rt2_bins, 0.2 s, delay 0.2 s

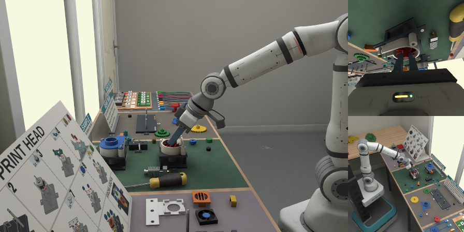R 427 -331 881, 41 -37 -83, 66 75 0, 14. Camera 813 446 1244, -43 -85 -31, -90 44 1

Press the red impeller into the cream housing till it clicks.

0 128 128 125 128 128 128 255
